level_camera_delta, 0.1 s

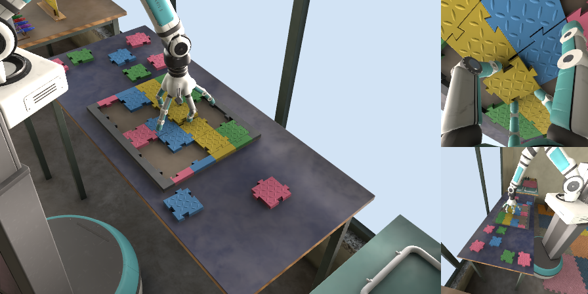R -100 904 1089, 1 100 0, -64 1 77, 82, tips 0 -49 146, 106 -35 135, 29 40 146, -29 39 146, -105 -34 135. Base. Camera 938, 2 70 71, 100 -3 0

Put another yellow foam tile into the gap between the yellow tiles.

R500501500500500500499t500499500i500500499m500501500r500500500l500500500
